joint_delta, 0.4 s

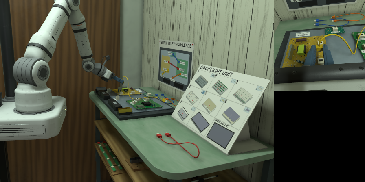R joints -60 35 122 61 -47 158, 467 424 116, 85 20 -49, 22 -98 -1, 17. Torso joints 524. Base. Camera 330 -1092 426, 15 96 -24, 99 -15 2

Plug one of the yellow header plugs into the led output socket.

R499500512494505505483
